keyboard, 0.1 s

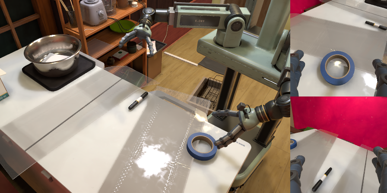R -41 616 995, -24 22 -95, -95 -25 18, 126, tips 0 -75 146, 12 74 147, -12 74 147. L 269 720 606, -80 58 11, 12 -2 99, 126, tips 0 75 145, 12 -74 147, -12 -74 147. Camera 1706, 0 68 74, 100 0 0

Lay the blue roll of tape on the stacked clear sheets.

L> a4 f11 w1 k2 e1
